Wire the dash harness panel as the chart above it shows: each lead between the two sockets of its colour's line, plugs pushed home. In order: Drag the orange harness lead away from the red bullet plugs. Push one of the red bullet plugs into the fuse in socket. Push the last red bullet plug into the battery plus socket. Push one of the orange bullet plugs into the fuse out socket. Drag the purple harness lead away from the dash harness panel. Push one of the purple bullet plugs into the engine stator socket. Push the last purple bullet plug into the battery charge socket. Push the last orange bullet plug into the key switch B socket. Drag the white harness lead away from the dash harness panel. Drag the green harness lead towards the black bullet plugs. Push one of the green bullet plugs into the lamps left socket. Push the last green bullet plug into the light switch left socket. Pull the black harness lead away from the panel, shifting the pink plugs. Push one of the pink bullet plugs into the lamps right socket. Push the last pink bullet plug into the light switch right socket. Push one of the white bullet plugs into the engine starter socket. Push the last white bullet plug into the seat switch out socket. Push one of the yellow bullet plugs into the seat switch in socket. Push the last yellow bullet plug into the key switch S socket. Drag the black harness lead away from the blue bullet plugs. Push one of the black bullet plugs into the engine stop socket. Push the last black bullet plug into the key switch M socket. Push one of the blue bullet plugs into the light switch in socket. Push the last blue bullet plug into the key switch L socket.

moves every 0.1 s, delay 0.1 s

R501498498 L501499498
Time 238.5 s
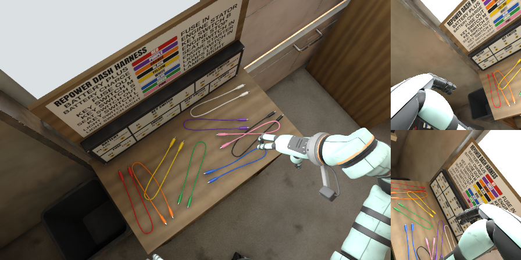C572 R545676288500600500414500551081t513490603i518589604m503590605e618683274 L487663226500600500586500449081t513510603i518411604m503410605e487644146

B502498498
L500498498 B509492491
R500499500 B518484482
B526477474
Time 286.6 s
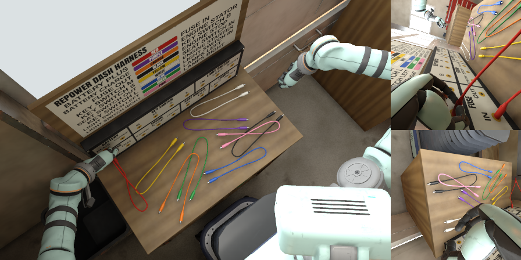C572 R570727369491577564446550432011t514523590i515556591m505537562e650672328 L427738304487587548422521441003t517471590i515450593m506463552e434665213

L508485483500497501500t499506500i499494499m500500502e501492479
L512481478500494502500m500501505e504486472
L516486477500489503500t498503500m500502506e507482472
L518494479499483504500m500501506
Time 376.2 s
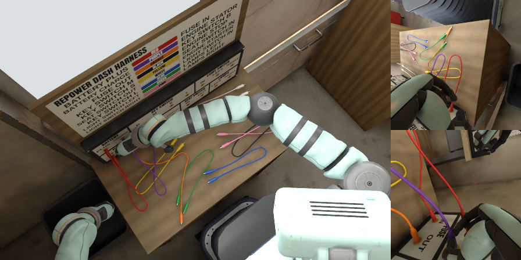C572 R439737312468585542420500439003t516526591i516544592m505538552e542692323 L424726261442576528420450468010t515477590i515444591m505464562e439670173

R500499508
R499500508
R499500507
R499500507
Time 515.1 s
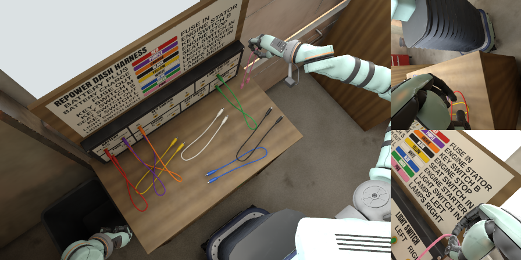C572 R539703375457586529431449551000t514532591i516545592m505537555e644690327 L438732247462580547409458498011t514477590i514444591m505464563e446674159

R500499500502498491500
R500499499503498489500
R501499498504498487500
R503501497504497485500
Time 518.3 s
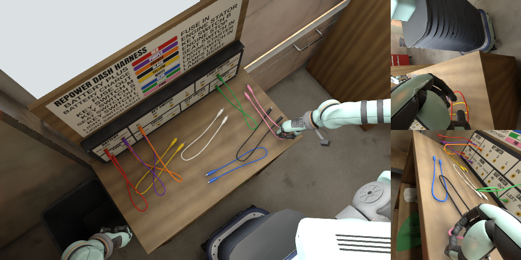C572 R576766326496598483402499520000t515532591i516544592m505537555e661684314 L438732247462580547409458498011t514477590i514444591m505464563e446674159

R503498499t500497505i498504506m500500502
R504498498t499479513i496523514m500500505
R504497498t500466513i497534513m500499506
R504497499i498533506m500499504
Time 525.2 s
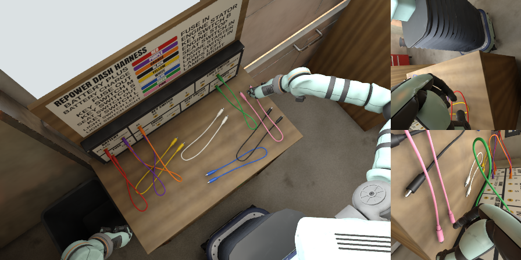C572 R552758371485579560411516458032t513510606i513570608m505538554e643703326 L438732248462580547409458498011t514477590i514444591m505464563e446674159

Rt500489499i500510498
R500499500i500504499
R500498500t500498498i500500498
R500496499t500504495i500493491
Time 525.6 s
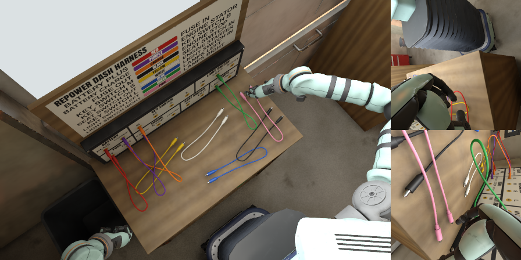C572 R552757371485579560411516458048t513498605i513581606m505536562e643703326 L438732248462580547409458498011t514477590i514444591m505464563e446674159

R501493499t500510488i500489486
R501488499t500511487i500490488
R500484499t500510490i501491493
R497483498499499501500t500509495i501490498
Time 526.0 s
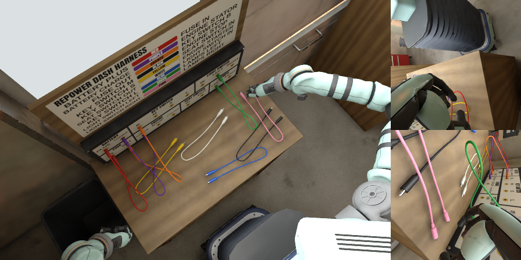C572 R552755371485579560411515458033t513508595i513569593m505536562e643701326 L438732247462580547409458498011t514477590i514444591m505464563e446674159

R493485497498497503500t501510498i501490499
R489493495498495504500t501510499i500495500
R485501494497494506500i501495500
R484505493497493506500t499497500i500499500
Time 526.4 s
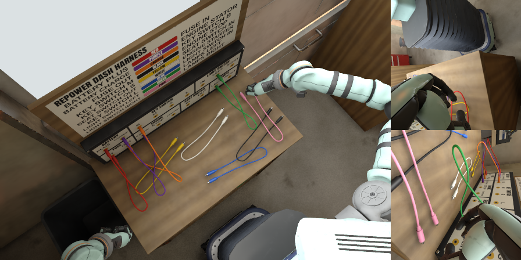C572 R548750369478579557413510452015t514520590i514559591m505536562e642700327 L438732247462580547409458498011t514477590i514444591m505464563e446674159

R485507493497493506500t499495500i500498500
R489511494497495505500t501500500i500498500
R493515496498497503500t501503500
R497515498t501504500i500499500
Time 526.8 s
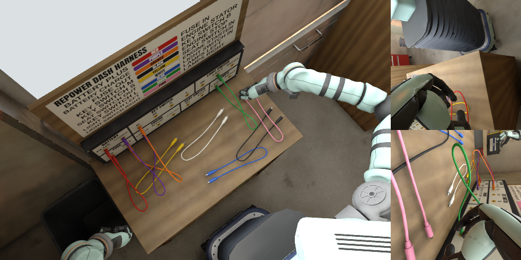C572 R541755367467580550417501445015t514519590i514556592m505536562e639707327 L438732248462580547409458498011t514477590i514444591m505464563e446674159

R500514499t499500500i500499500
R500509499t500502499i501496499m500500499
R501505499t500501500i500499500m500500501
Rt500503499i500498499m500500499
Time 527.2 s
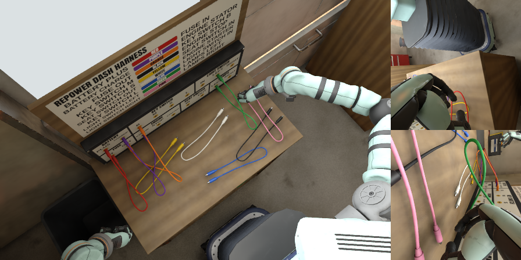C572 R540760366467580550417500444011t514522590i515554591m505536562e637711327 L438732247462580547409458498011t514477590i514444591m505464563e446674159

Rt500501500i499502500m500500501
hold
hold
R501503499499500501500
R501508498499500502500
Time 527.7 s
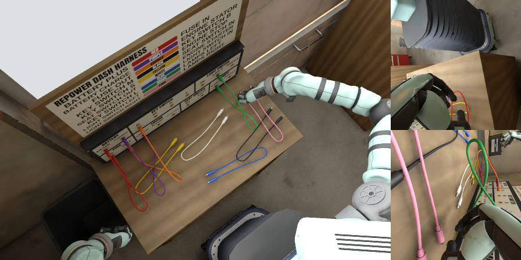C572 R541761366466580550417500444010t514523590i514556591m505536563e637712327 L438732247462580547409458498011t514477590i514444591m505464563e446674159

R501510498
R501511499
R501509499
R500506499
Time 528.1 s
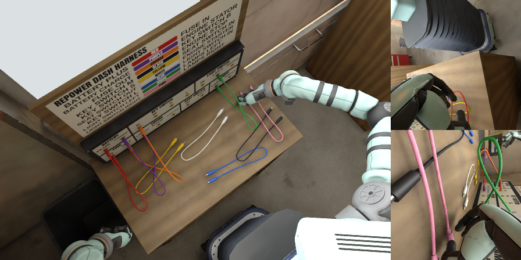C572 R541766366465580549417498444011t514523590i514556591m505536563e637715326 L438732247462580547409458498011t514477590i514444591m505464563e446674159

R500503499
R501503500t501500501
R501501500
Ri500500501
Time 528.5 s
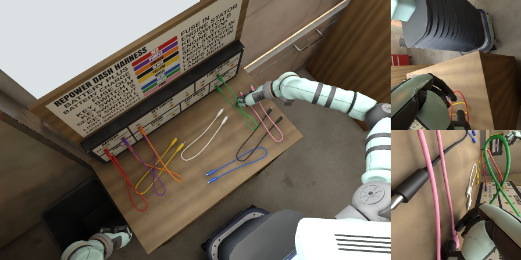C572 R541768366465580549417498444010t514523590i514556591m505536563e637717325 L438732247462580547409458498011t514477590i514444591m505464563e446674159

hold
Rt501499501
hold
hold
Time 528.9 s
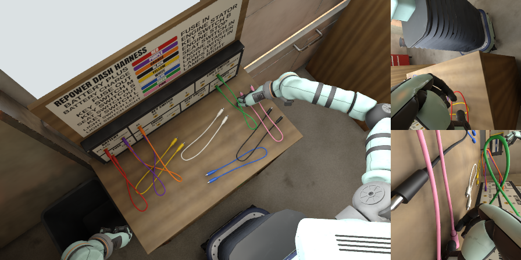C572 R541768366465580549417498444010t514523590i514556591m505536563e637717325 L438732247462580547409458498011t514477590i514444591m505464563e446674159

R501501500499499501500t501502500i500498500
R501501500499499502500t501504500i500495500
R501501500499500502500
R501501500498501502500i501495500
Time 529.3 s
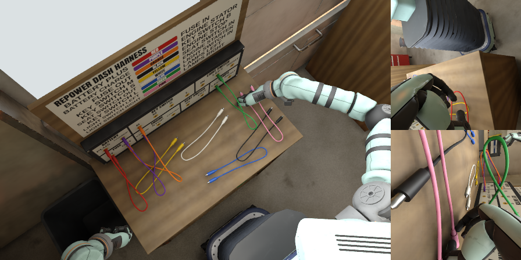C572 R541768366463580548418496443007t514525590i515553591m505536563e637718325 L438732247462580547409458498011t514477590i514444591m505464563e446674159

R500501500498500502500t501502500i501495500
R500501500499500502500i501495500
Rt501502500i500495500
Rt501500501i500499501
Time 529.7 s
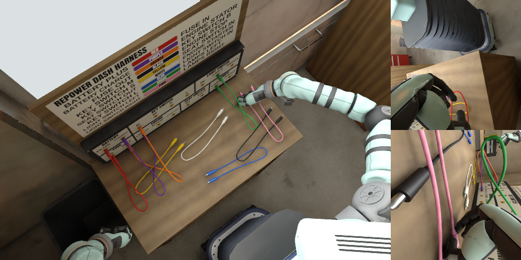C572 R540768366461580547417493444003t514528590i516549591m505536563e637719325 L438732247462580547409458498011t514477590i514444591m505464563e446674159

Rt501500500i500498499m500500499
Rt501503499i501496498m500500497
Rt501505497i501494496
Ri501495497m500500497
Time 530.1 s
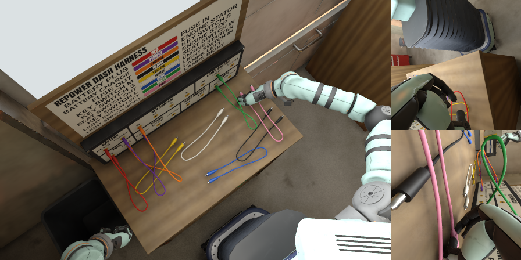C572 R540768366461580547417493444002t514528590i515548591m505536561e637719324 L438732247462580547409458498011t514477590i514444591m505464563e446674159

R502500499t502508497i502492496m500500497
R502497499t502513494i502487493
R501492499t503516492i503485491m500500497e500493503
R500483499t502515492
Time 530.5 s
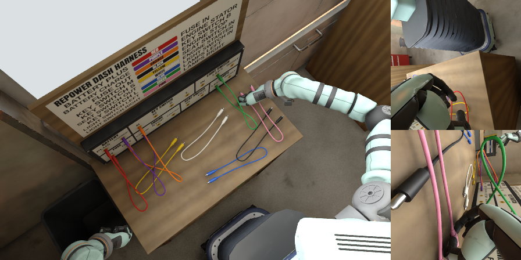C572 R541767366462580547417493444001t514529590i517547591m505537558e637719324 L438732247462580547409458498011t514477590i514444591m505464563e446674159

R500474500500499499500t502510495i501489494m500500497
R499470500499498496500t502507497i501492496
R496472503498498494500m500500498
R492491509498498493500m500501498
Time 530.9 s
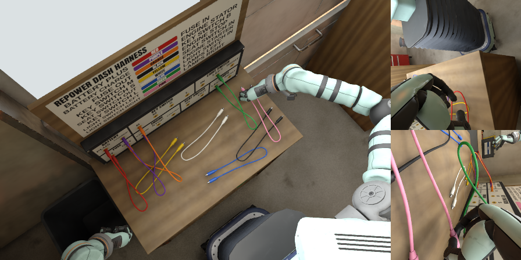C572 R540757366464581545418496443001t514528590i515547592m505537555e638712327 L438732247462580547409458498011t514477590i514444591m505464563e446674159

R489509514498498494500
R487512515499498497500t501509496i502491495
R489506514t501511495i502490494
R493502510t502512494i502489493
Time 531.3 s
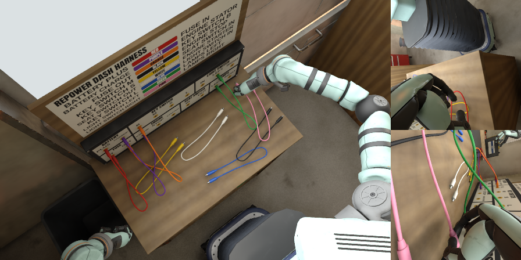C572 R535760372468585542420500440001t515528590i517547592m505538553e628712330 L438732248462580547409458498011t514477590i514444591m505464563e446674159

R496500506t502511494
R498499502t502509495i501491494
Rt501508496i502492495
hold
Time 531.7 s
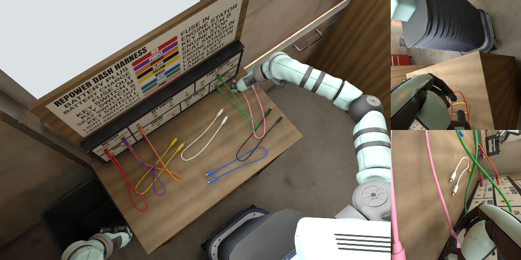C572 R533760375468585542420500440002t515528590i515547592m505538553e623714331 L438732247462580547409458498011t514477590i514444591m505464563e446674159

hold
hold
hold
R499496502499504499500
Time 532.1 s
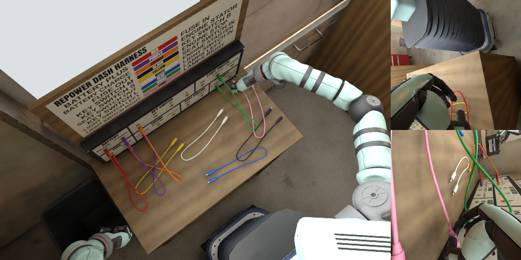C572 R533760375468585543420500440001t514528590i517547592m505538553e623714331 L438732247462580547409458498011t514477590i514444591m505464563e446674159

R496494504498508498500
R496495503
R498497502499502499500
R498498503
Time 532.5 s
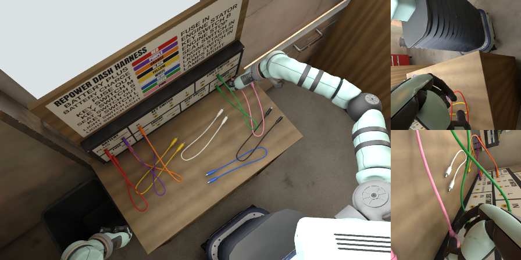C572 R532759377473586543416500446001t514528590i517547592m505538553e622712331 L438732247462580547409458498011t514477590i514444591m505464563e446674159

R498498503
R499498502
R499498502
Rt502510496i501491495
